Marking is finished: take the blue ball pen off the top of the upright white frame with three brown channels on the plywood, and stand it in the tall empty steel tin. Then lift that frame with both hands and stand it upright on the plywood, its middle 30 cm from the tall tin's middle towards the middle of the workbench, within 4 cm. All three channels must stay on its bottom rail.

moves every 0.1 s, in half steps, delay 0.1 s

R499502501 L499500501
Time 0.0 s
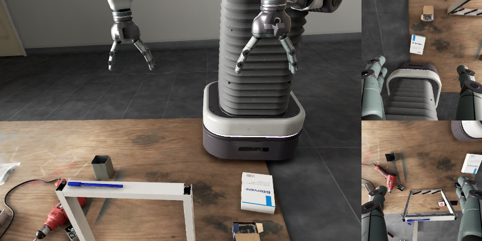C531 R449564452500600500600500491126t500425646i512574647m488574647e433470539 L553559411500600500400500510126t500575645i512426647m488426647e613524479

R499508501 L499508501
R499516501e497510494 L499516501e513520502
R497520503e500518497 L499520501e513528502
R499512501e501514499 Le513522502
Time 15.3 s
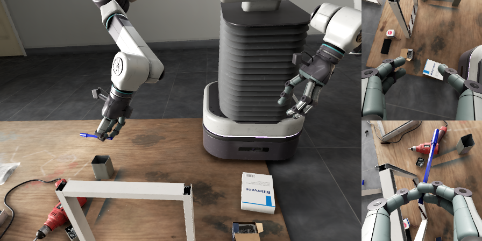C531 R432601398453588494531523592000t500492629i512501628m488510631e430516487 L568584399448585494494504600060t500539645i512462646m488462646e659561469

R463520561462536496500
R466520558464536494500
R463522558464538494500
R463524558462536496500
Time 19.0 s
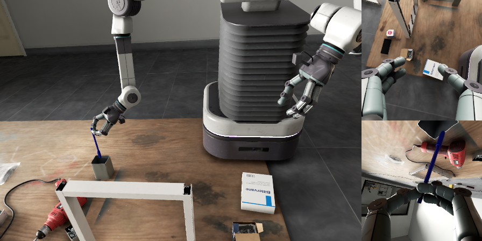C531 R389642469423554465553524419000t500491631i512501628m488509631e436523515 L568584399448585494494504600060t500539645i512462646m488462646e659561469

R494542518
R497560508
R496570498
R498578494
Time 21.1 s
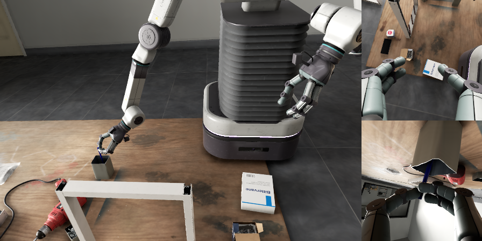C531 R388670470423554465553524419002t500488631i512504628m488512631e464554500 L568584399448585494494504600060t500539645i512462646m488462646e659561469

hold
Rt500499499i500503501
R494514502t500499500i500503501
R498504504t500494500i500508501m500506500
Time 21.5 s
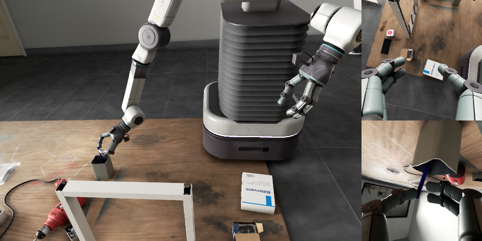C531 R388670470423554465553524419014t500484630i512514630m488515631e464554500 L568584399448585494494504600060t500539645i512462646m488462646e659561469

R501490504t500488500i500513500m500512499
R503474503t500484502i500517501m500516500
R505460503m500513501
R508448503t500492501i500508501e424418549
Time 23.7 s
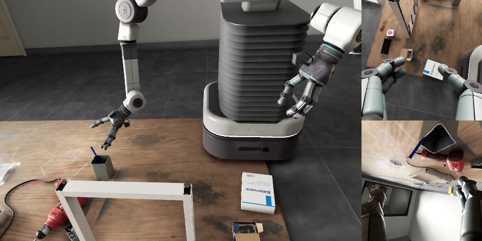C531 R392650472423554465553524419126t500425646i512573647m488574647e442531516 L568584399448585494494504600060t500539645i512462646m488462646e659561469

R512480471500506487500t500512500i500488500m500489500
R522466452500510479500t500511499i500489499m500490499
R532454439499514472500t500508499i500490499m500490499
R537442426498516467500t500506500i500489500m500490500
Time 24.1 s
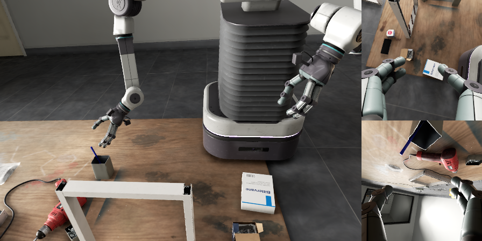C531 R396644464428563470551518416105t500438646i512560647m488561647e436524515 L568584399448585494494504600060t500539645i512462646m488462646e659561469

R543438418500518463500t500505500i500488500m500489500
R545436414502518462500t500506500i500487500m500488500
R545434411500518460500t500507500i500488500m500489500
R545438411500518460500t500508500i500495500m500489500
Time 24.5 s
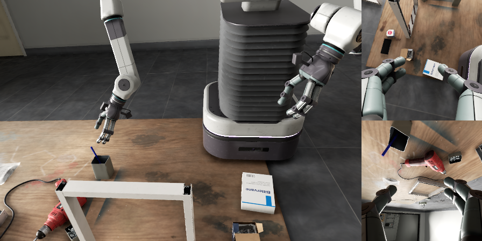C531 R406630446444580478543505410085t500445646i512546646m488548647e427506508 L568584399448585494494504600060t500539645i512462646m488462646e659561469

R545442411500520460500t500508500i500495500m500495500
R545448411499520459500t500509500i500496500m500495500
R546448406501520457500t500509500m500496500
R547452404501522457500t500501500i500496500
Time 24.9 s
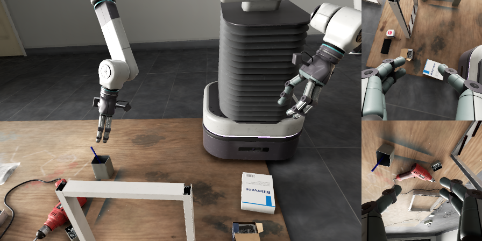C531 R417617427468593484529494405068t500455646i512540647m488541647e423494500 L568584399448585494494504600060t500539645i512462646m488462646e659561469

R547458402501522457500t500516498i500485498m500484498
R549462400501522457500t500503500i500499500m500499500
R545468401501520457500t500513498i500493499m500493499e517568470
R538474394500518460500t500496501i500507501m500507501e525582452
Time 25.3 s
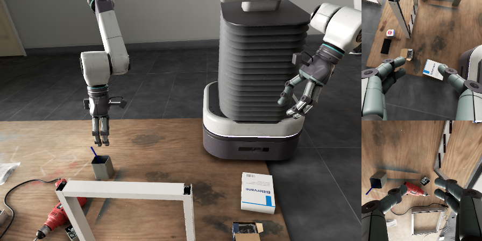C531 R428608405496599487510487401051t500464645i512532646m488532646e424501497 L568584399448585494494504600060t500539645i512462646m488462646e659561469

R527484390500516463500m500505500
R516496386501514467500t500494501
R505504388499512474500
R499512406499508483500
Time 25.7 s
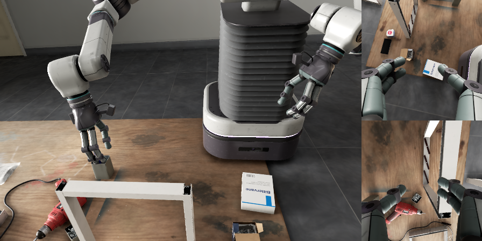C531 R434604384518597487497487401058t500462646i512537647m488537647e432520484 L568584399448585494494504600060t500539645i512462646m488462646e659561469

R495512426499506490500
R494510447499504493500
R494508465499504496500
R494506484
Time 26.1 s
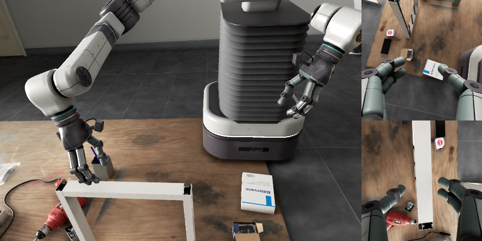C531 R434606366528595485491487401060t500461646i512538647m488538646e441528466 L568584399448585494494504600060t500539645i512462646m488462646e659561469

R496504495500500500500
hold
hold
R500514497t500502500i500498500m500498500
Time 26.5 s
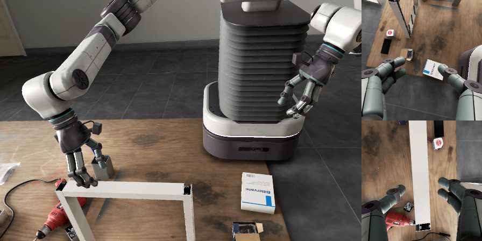C531 R434606365528595485490488401060t500461646i512538647m488538646e443528463 L568584399448585494494504600060t500539645i512462646m488462646e659561469

R502524496t500505499i500496500m500496500
R506534495t500502500i500498500m500498500
R505540493
R505544493
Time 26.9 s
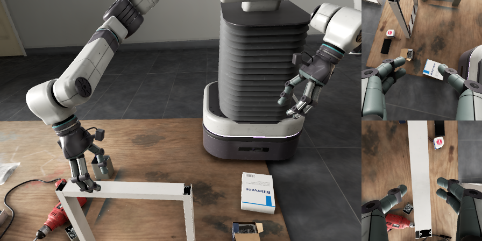C531 R435611364528595485490488401054t500464645i512535647m488535646e445529461 L568584399448585494494504600060t500539645i512462646m488462646e659561469

R502542496t500499500
R500534500
R499524498
R496514498
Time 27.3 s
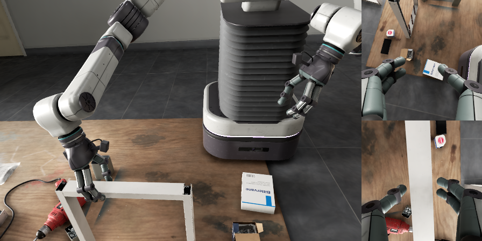C531 R436619364528595485490488401056t500463646i512535647m488535646e449532457 L568584399448585494494504600060t500539645i512462646m488462646e659561469

hold
hold
Rt500503500i500497500m500497500
Rt500505500i500495500m500495500
Rt500505500i500495500
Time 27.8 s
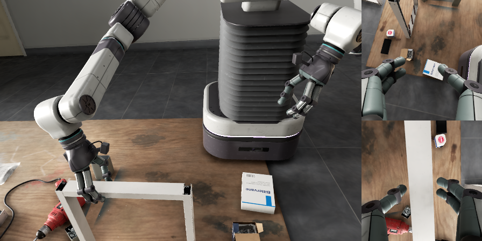C531 R435620363528595485490488401055t500463646i512535647m488535646e450532456 L568584399448585494494504600060t500539645i512462646m488462646e659561469

Rt500505500i500495500m500495500
Rt500505500i500495500m500495500
Rt500505500i500495500m500495500
Rt500505500i500495500m500495500
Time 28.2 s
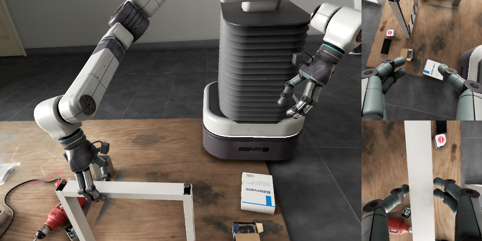C531 R435620363528595485490488401042t500470646i512529647m488529647e450532456 L568584399448585494494504600060t500539645i512462646m488462646e659561469

Rt500505500i500495500m500495500
Rt500501500i500499500m500495500
Rt500508497i500493498m500495498
Rt500525491i500481494m500483495
Rt500538481i500471488m500473489
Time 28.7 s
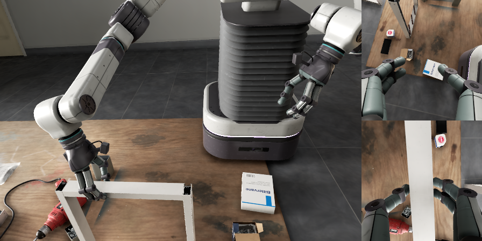C531 R435620364528595485490488401036t500473645i512525647m488525646e450532456 L568584399448585494494504600060t500539645i512462646m488462646e659561469

Rt500539479i500468486m500469487
R499504498t500535481i500466484m500467485
Rt500533483
hold
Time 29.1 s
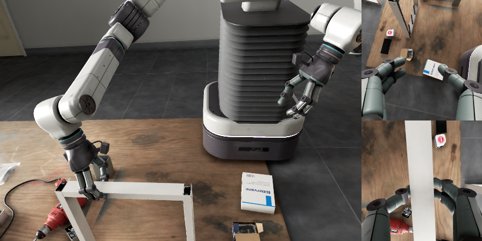C531 R435620363528595485490488401027t500480643i512525647m488524646e450532456 L568584399448585494494504600060t500539645i512462646m488462646e659561469

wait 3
R499502498
hold
hold
R499500498500500497500 L483506496
R499496498 L465512490498500501500
R500496500500498497500 L449516486
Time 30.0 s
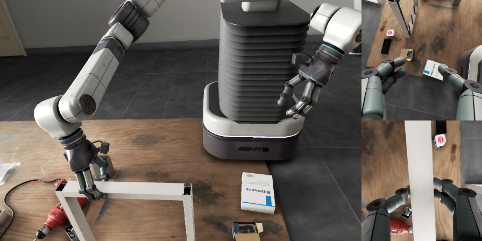C531 R436620364528595485490487401027t500480643i512524647m488524646e450532456 L567584399448585494494504600060t500539645i512462646m488462646e658561468

R501496504500494497500 L436520484497500500500
R506498510500492497500 L421524478496498501500
R511500517499490498500t500532484i500465484m500466484 L411528476497498503500
R522500523500486500500 L409530473497500503500
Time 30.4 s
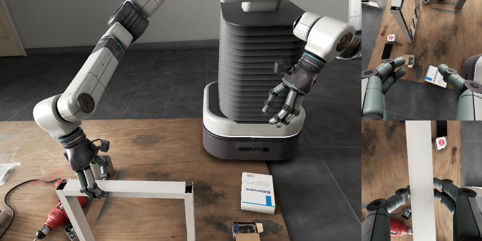C531 R436619364530594486492487401027t500480643i512524647m488524646e449532458 L555588395448585493494505600060t500539645i512462646m488462646e648563464

R528498526502484499500 L410530472495500504500
R525500523502486499500 L411528473
R516502518501488502500 L413528475496498501500
R510504512501490502500e491494508 L410528474496498501500
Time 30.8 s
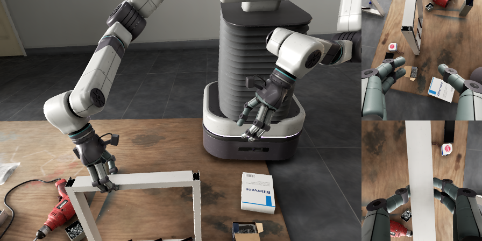C531 R442619370532594489502487401027t500480643i512524647m488524646e446533464 L533595388446584491494507600060t500539645i512462646m488462646e633562457

R505504509501494502500e493494504 L407530474495498504500
R500502503501496502500e497496500 L410530474
Re500498497 L414528473497498503500
L424524478496500501500
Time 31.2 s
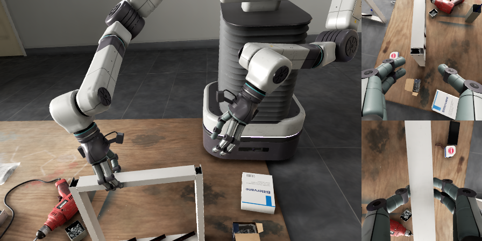C531 R444620371530595490507487401027t500480643i512524647m488524646e445533466 L513601382445582488493510599060t500539645i512462646m488462646e617558451

L438520482496500501500
L454514486
Rt500531485i500465483 L468510490498498501500
L485506497
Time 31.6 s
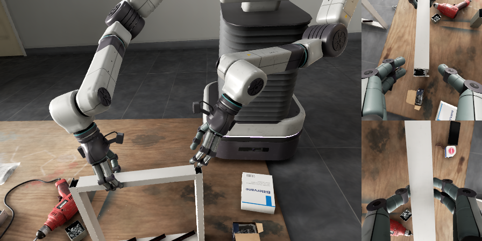C531 R444620371530595490508488401027t500480643i512524647m488524646e445533466 L500605377444582486493511599060t500539645i512462646m488462646e604552446

hold
L498502501
hold
L497504500t500498500i500502500m500502500
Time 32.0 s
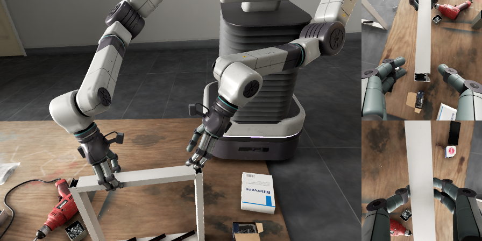C531 R444620371530595491508488401027t500480643i512524647m488524646e445533466 L498606377444582486492512599060t500539645i512462646m488462646e602551446

L494512500t500494500i500504500m500504500e514498488
L490524498t500498500i500502500m500502500e511494482
L485536495e504490480
L482544494e494488484
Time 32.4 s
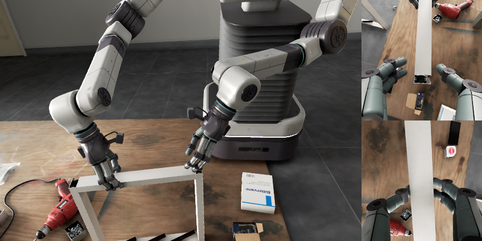C531 R444620371530595491508488401027t500480643i512524647m488524646e445532465 L496609376444582486492512599054t500536646i512465646m488465646e602549444

L488544495t500501500e492490491
R498500501 L493544498e499492490
L497536500500498500500e507496489
L498526501e511498491
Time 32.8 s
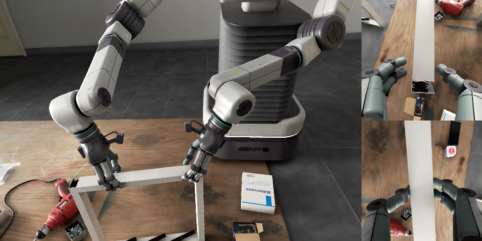C531 R444620372530595491508488401027t500480643i512524647m488524646e445533466 L494618375444582485492512599055t500537645i512465646m488465646e598546441

Rt500531486m500466483 L498516501
hold
hold
Lt500497500i500503500m500503500
Lt500495500i500505500m500505500
